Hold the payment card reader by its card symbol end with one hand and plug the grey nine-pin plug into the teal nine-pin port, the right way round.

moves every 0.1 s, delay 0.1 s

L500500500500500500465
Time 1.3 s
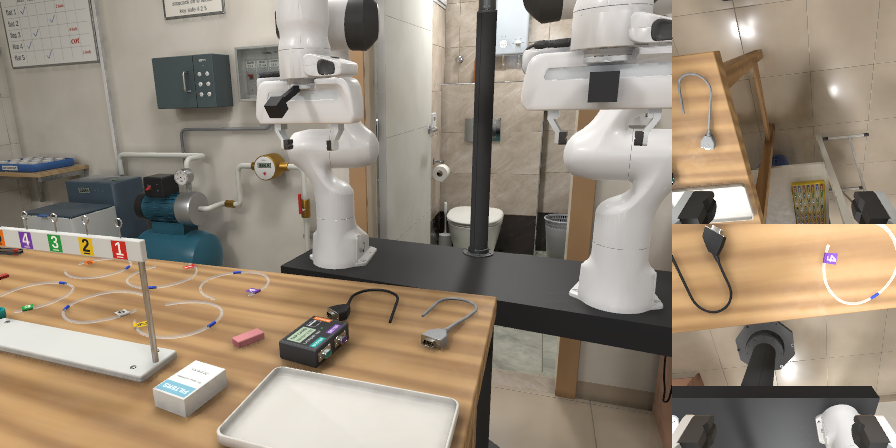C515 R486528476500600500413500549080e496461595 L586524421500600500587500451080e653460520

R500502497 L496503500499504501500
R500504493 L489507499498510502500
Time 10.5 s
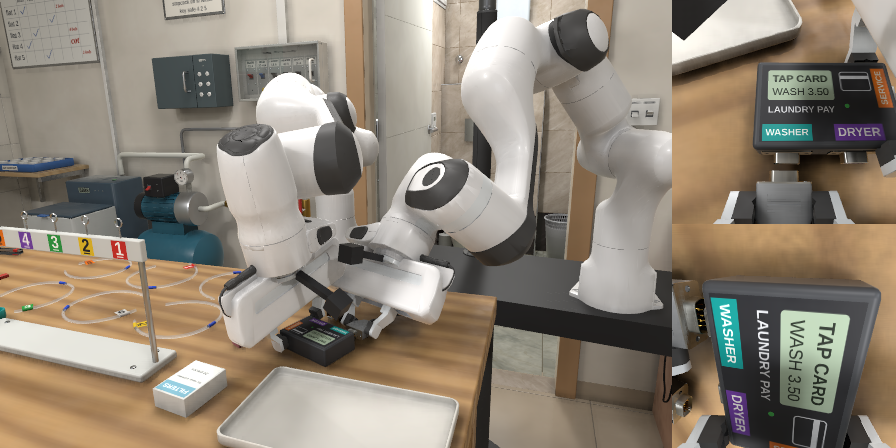C515 R482587417516597517434523428063e482520527 L503586416450571450428499569030e593493492

R502502503501498499500 L497500497
R503502503 L496501495
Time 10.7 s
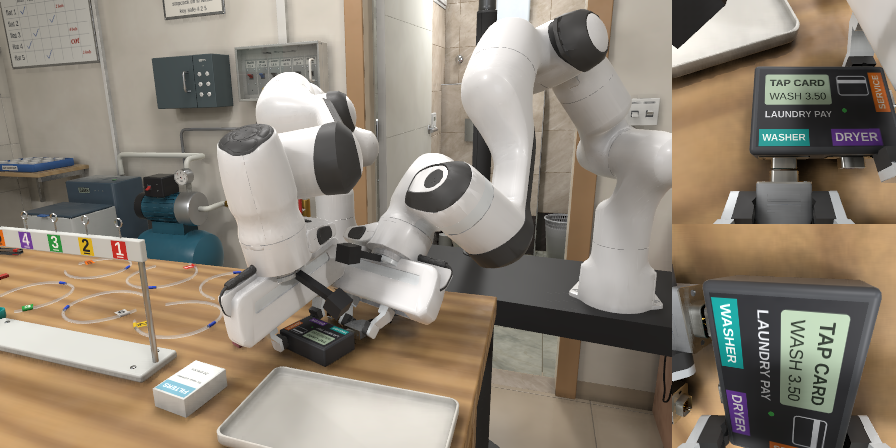C515 R482587417516597517434523428063e482520527 L502586416450571450428498570030e593493491

R505502504501497499500 L495501494
R506501505501496499500 L495501493500499500500
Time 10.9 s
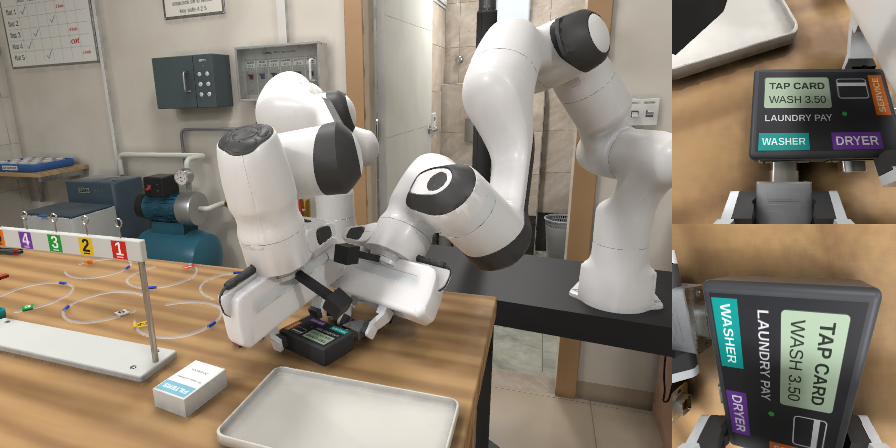C515 R482587417515597517434523428063e482519527 L501586416450571451428498570030e595492489

R508501505 L496501492
R508501504501495498500 L496501492
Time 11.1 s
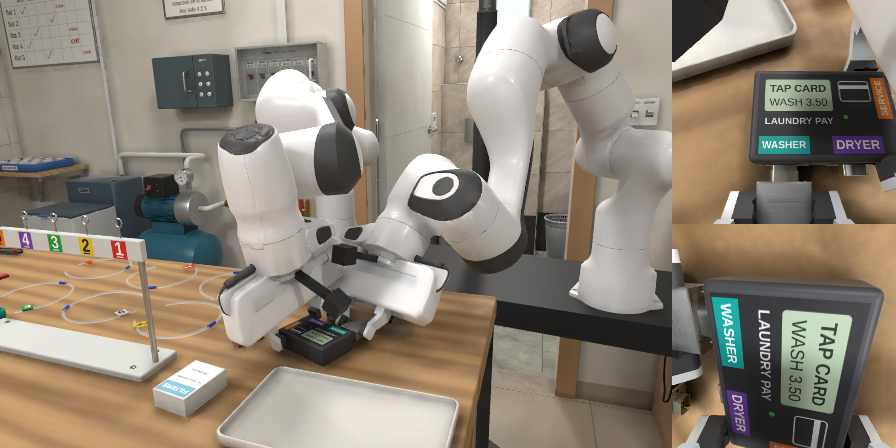C515 R482587418514597517434522429063e482518527 L501586416451572451428498570030e596492488

hold
hold
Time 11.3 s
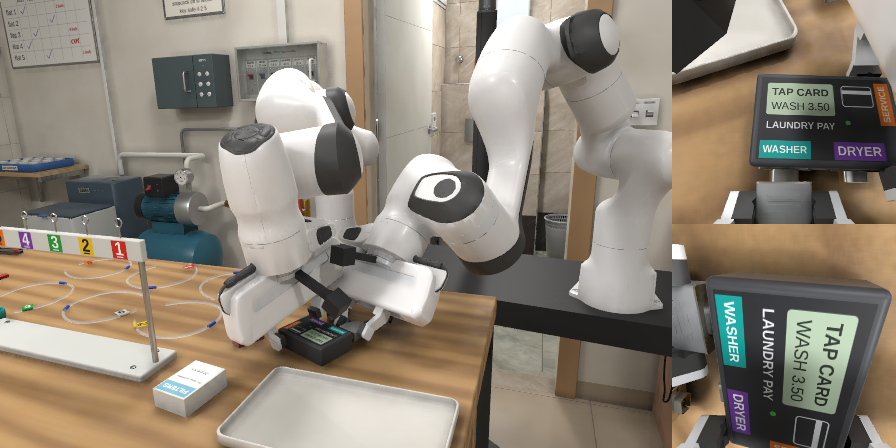C515 R482587418514598517434522428063e482518527 L500586415451572451428498570030e596492488

R506501503501497498500 L498501496
R504501502501498499500 L499501497
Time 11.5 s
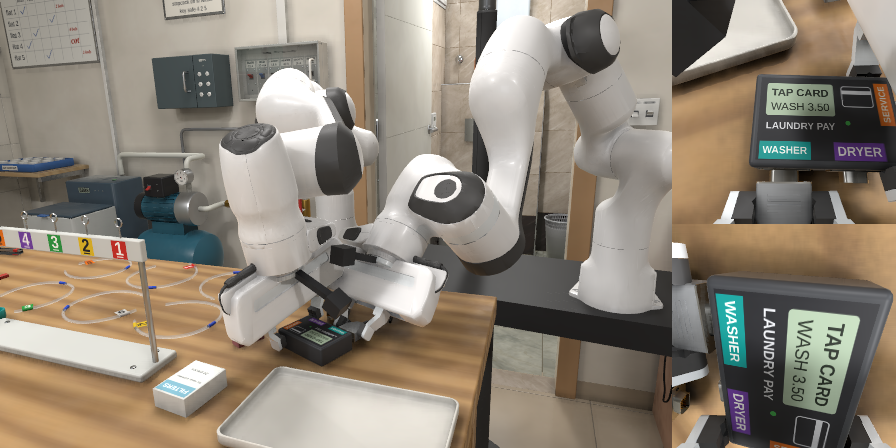C515 R482587418514598517434522428063e482518528 L500586415450572451428498570030e596492488

R502500501500499499500 L500501499500500500500
R500500500500500500500 L501501500
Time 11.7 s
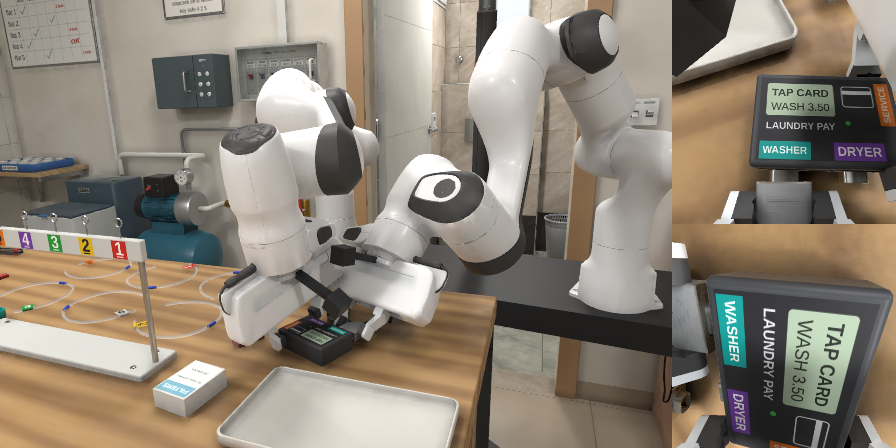C515 R482587418514598517434522428063e482518528 L500586415450572451428498570030e595492488

L501500501
R499500499 L501500501
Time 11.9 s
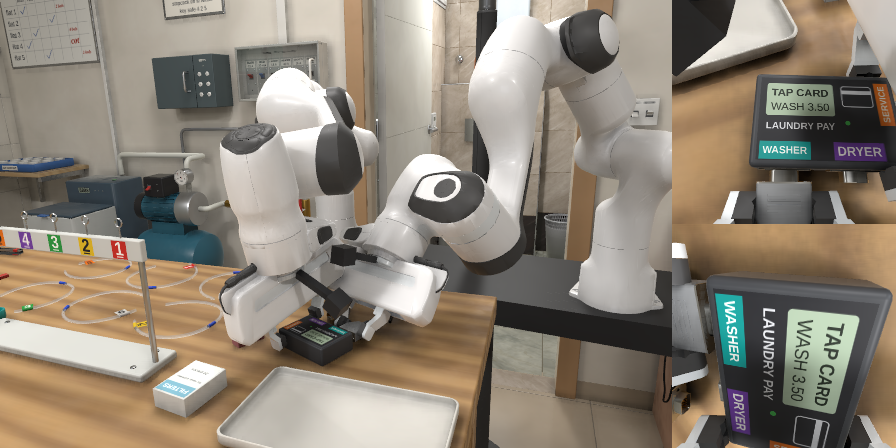C515 R482587418514598517434522428063e482518528 L501586415450571451428498570030e595492488

hold
L501501501
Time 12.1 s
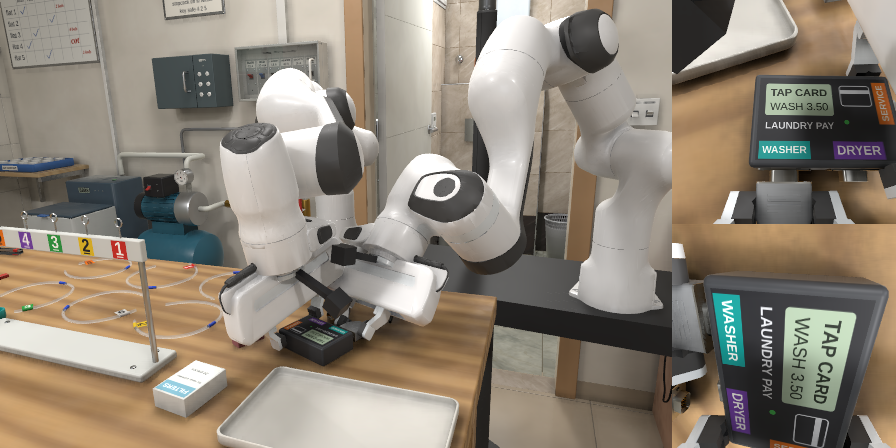C515 R482586418514598517434522428062e482518527 L501586415450571451428498570030e595492488

hold
hold
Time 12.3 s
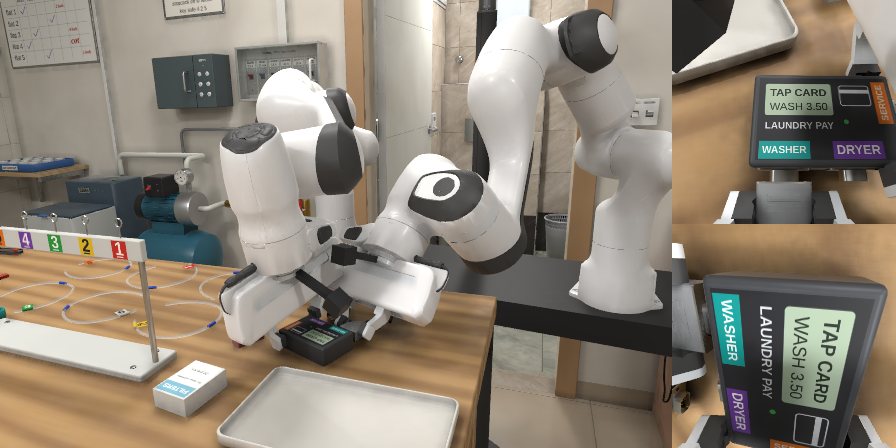C515 R482586418514598517434522428062e482518527 L501586415450571450428498570030e595492488

R499500500
R500500500500500500518 L500501500500500500518
hold
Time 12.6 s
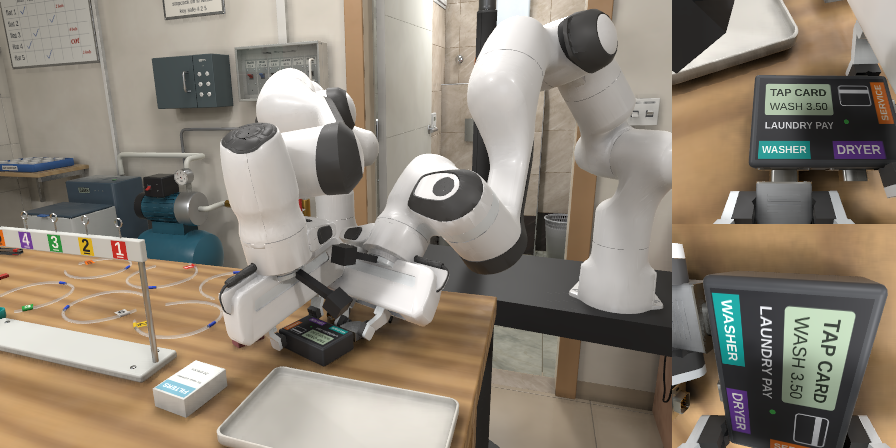C515 R482586418514598517434522428062e482518527 L501586415450571450428498570030e595492489

hold
L501500500
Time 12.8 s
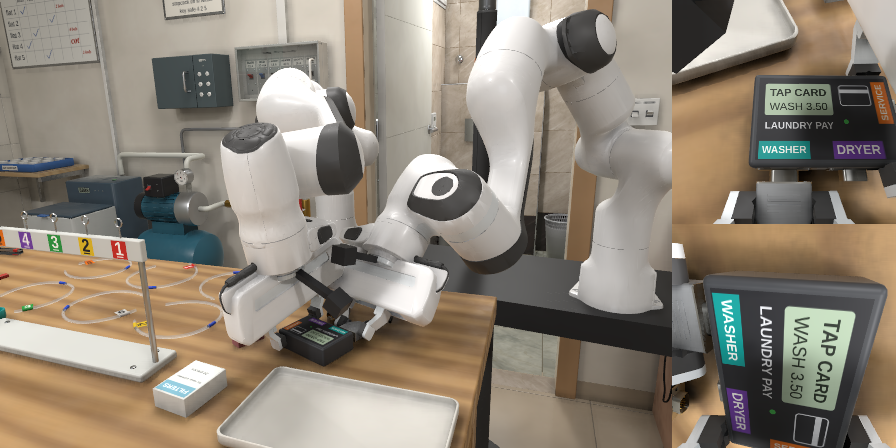C515 R482586418514598517434521428062e482518528 L501586415450571450428498570033e595492489

hold
hold
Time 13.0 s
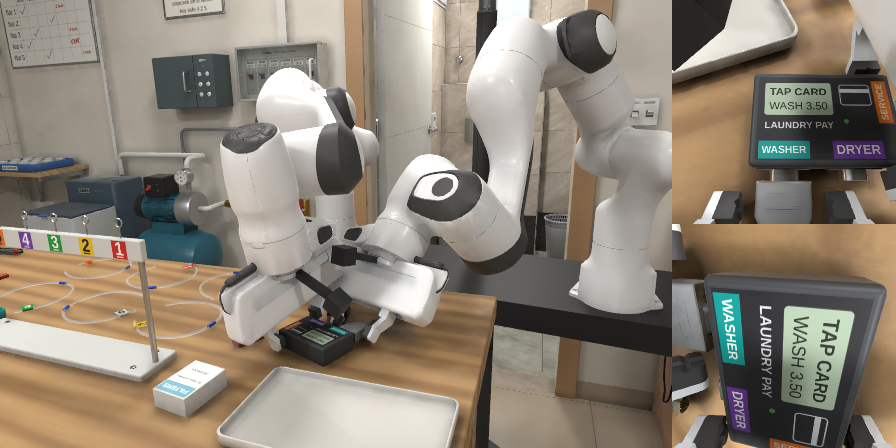C515 R482586418514598517434522428080e482518527 L501586415450571450428498570048e595492489

R500499500 L500499500
R499493499 L501492501
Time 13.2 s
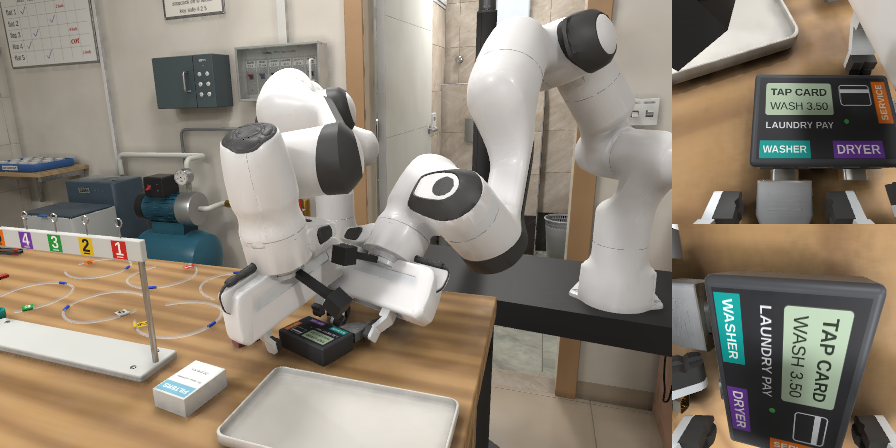C515 R482586418514598517434522428080e482518527 L501586415450571451428498570048e595492489

R498485498 L502484502
R497476496 L503476503
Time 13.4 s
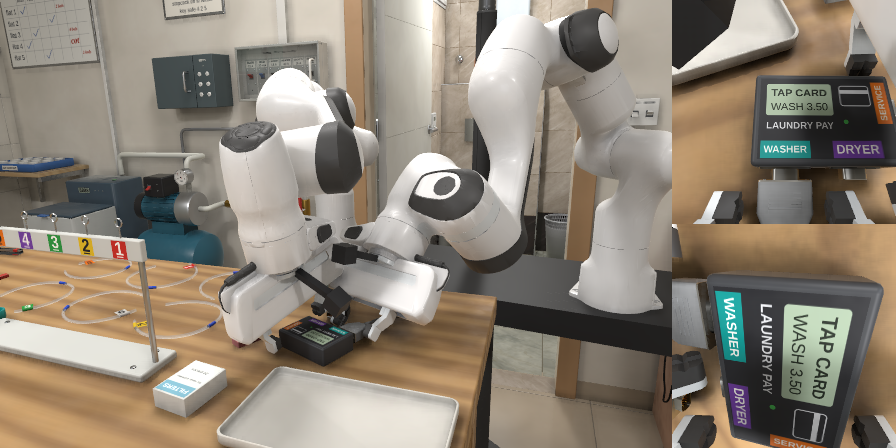C515 R481584417514598517434522428080e482518527 L501584416450571450428498570048e598489488

R496472495 L502471503
R496474496 L501469501
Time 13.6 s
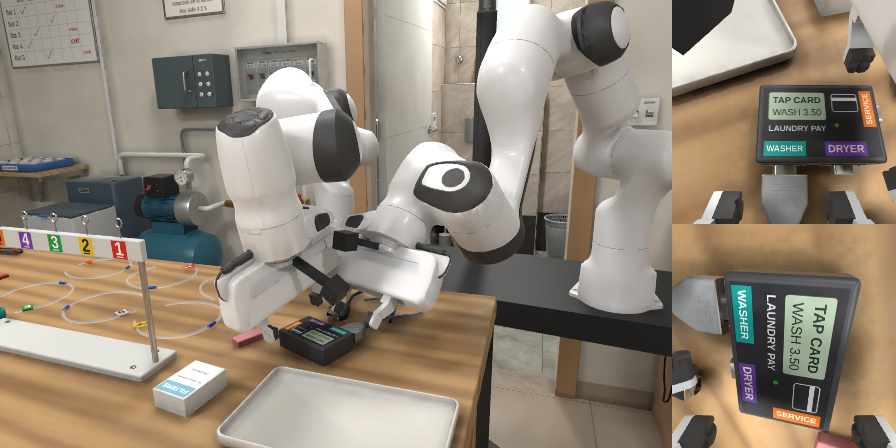C515 R481578416514598516434521428080e483521526 L502578416450571450428498570048e603485487

R498483498e509530492 L501473501
Re506520495 L501485501
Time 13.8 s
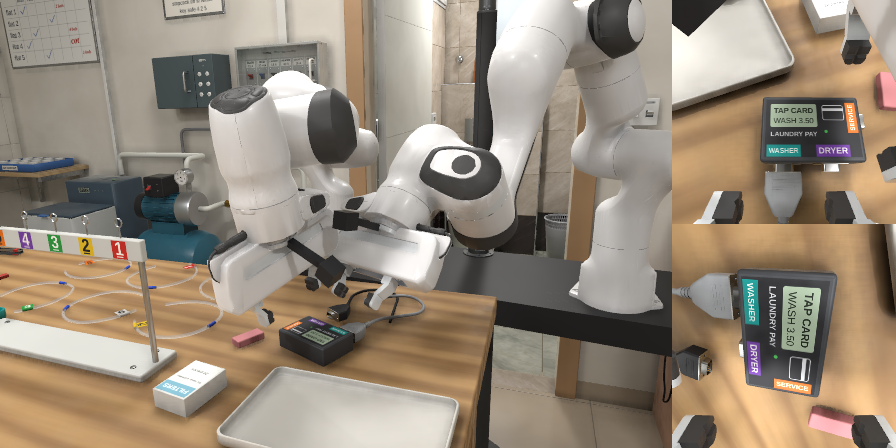C515 R480573415514598516434521428080e485527525 L502571416450571450428499570048e608481487

R500501502
R500500501
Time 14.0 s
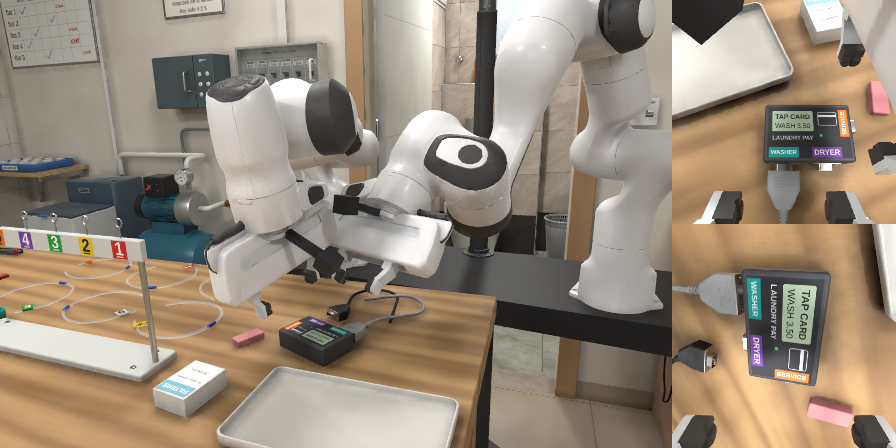C515 R480572415514598516434521428080e485529524 L502569417450571451428498570048e609481487

hold
hold
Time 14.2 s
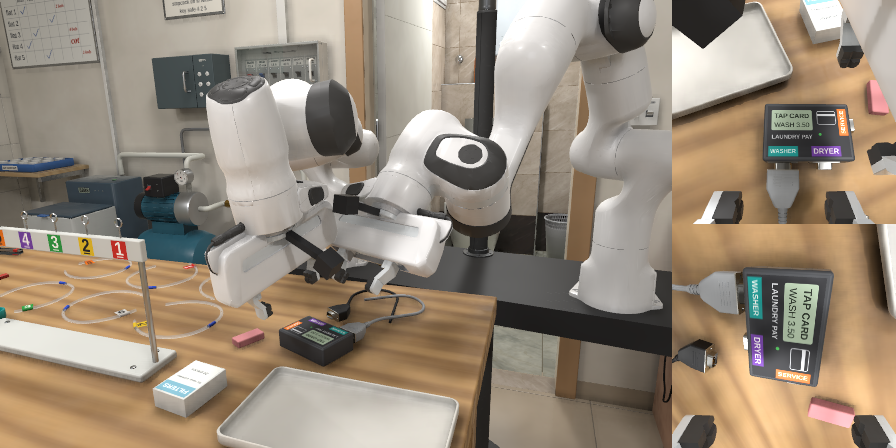C515 R480572415514598517434522428080e486529524 L502569416451571450428498569048e608481487

hold
hold
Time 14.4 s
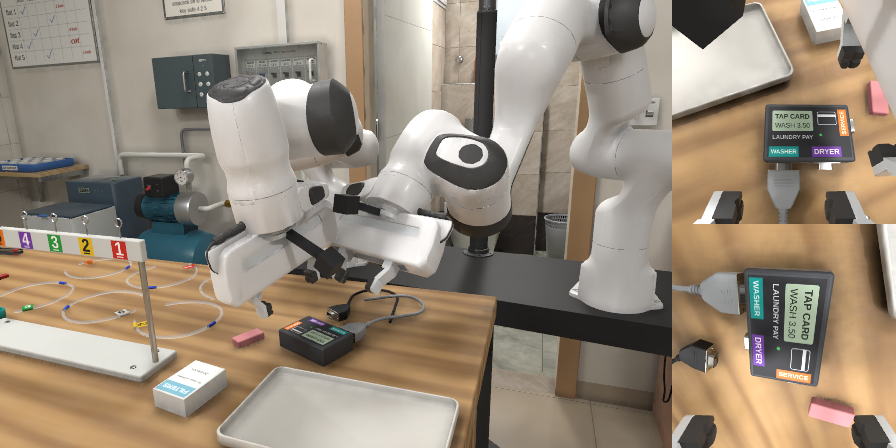C515 R480572415514598517434522428080e486529524 L502569417450571450428498570048e608481487

hold
hold
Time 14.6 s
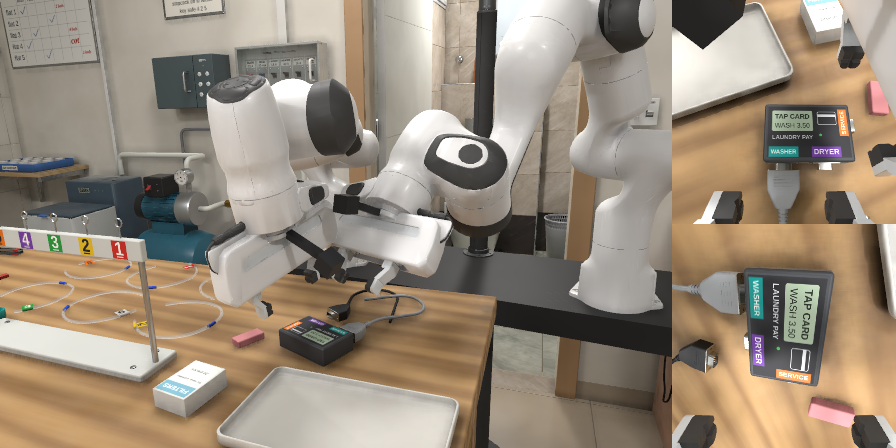C515 R480572415514598517434522428080e486529524 L502569417450571450428498570048e608481487

R500500500
hold
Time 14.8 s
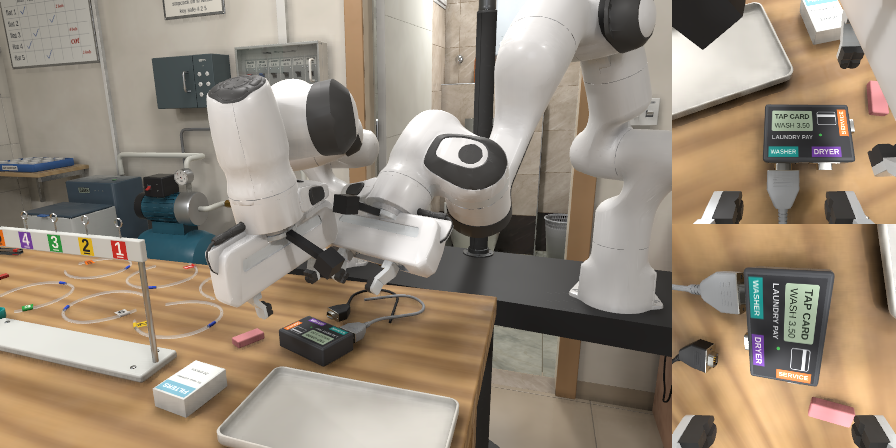C515 R480572416514598517434522428080e486529524 L502569417450571450428498570048e608481487

hold
hold
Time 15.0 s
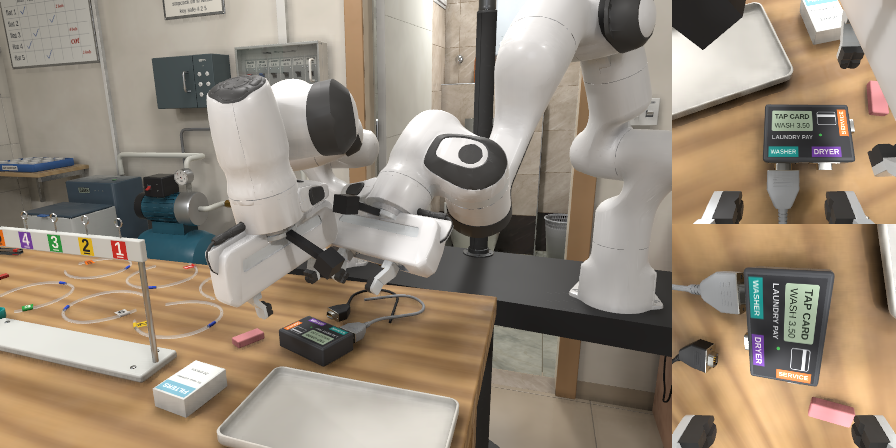C515 R480572416514598517434522428080e486529524 L502569417450571450428498570048e608481487

done
